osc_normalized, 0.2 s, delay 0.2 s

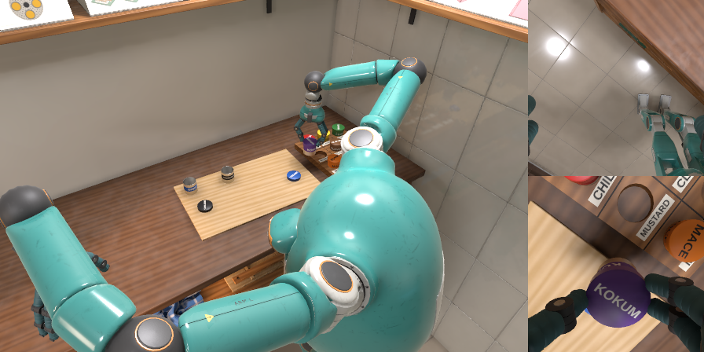R 235 -536 143, 0 0 -100, -100 -1 0, 45, tips 0 -31 145, 12 31 146, -12 32 147. L 459 368 312, 0 0 -100, 0 -100 0, 126, tips 0 75 145, 12 -74 147, -12 -74 147. Base. Camera -21 614 938, 28 -72 -64, -94 -35 -1

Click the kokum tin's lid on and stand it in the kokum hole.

[-0.239, -0.158, -0.019, 0.000, 0.000, 0.000, 0.51, 0.000, 0.000, 0.000, 0.000, 0.000, 0.000, 0.000, 0.000, 0.000, 0.000, 0.000, 0.000, 0.000, 0.000, 0.000, -1.00, 0.000, 0.000, 0.000, 0.000, 0.000, 0.000, 0.000, 0.000, 0.000, 0.000, 0.000, 0.000]
